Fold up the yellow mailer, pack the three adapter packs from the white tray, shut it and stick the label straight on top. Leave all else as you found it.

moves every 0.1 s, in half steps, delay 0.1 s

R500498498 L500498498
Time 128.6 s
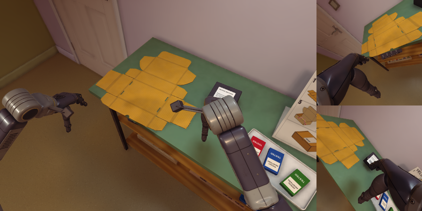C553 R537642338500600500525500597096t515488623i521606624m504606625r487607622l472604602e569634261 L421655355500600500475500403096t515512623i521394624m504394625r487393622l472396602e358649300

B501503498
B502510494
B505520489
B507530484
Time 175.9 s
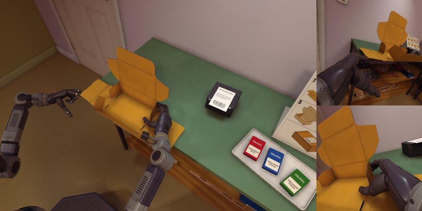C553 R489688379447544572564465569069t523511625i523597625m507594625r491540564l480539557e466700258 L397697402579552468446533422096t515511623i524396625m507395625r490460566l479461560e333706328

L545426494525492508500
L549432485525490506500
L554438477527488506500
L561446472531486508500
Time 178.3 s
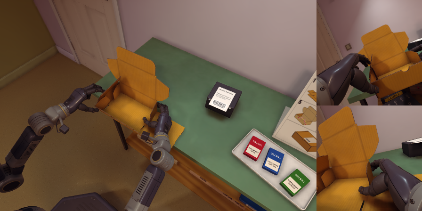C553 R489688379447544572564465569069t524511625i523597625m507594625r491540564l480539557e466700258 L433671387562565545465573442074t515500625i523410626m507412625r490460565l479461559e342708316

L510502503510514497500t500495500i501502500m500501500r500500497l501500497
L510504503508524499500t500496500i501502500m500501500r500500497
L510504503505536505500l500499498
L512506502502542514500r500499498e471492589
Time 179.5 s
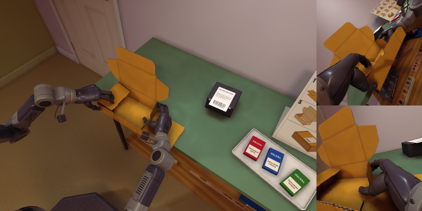C553 R489688379447544572564465569070t524511625i523597625m507594625r491540564l480539557e466700258 L438678385529592527411536474057t516489625i523418626m506416625r490459560l479460554e340691365

L502506500m500502500
hold
hold
L496502501500504502500
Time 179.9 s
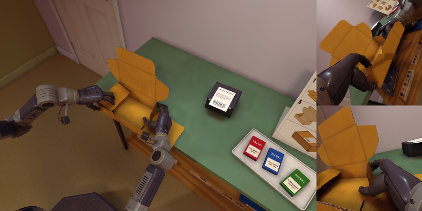C553 R489688379447544572564465569070t524511625i523597625m507594625r491540564l480539557e466700258 L438679385525592529410533473057t515489625i523418626m506417625r490459560l479460554e341689367

L493504503499510504500t500501500i500499500m500501500r500500501l500500501
L491504509497526504500t500504500i501496500m500498500r500500504l500500503
L490504515498544502500t499506499i501494499m500496500r500501504
L491504521500558500500t499505499r500501505l500500503
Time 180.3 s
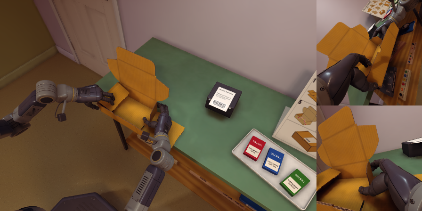C553 R489688379447544572564465569070t524511625i523597625m507594625r491540564l480539557e466700258 L436679386528593524405530491064t515492625i524414626m506413625r490459563l479460557e337687368

L494502525500564500500m500498500r500500502
L498494526498558500500t500501500i500499500m500499500r500500502
L499488522498548498500l500501501
L500490512500528498500e503478519
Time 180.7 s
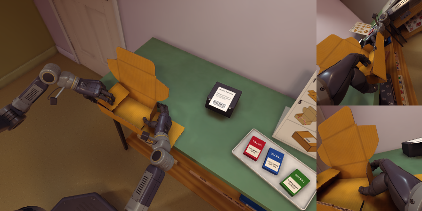C553 R489688379447544572564465569070t524511625i523597625m507594625r491540564l480539557e466700258 L436679390534593511409530528070t515495624i524411625m506411625r490460566l478460559e335682373

Li499502501m500501500
hold
hold
L500500502498502500500t500492500i500499500m500508500
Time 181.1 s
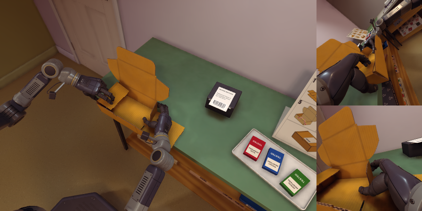C553 R489688379447544572564465569070t524511625i523597625m507594625r491540564l480539557e466700258 L436678391536593508412531535069t515495624i523411626m506411625r490460566l478461559e336679375

L501498504496506497500t500488500m500512500
L501498504496506497500t500489500m500501500
L499498504496506499500t500501500i500501500m500499500
L499500504496508499500t501500500i500503500m500500499r500499498l501500498
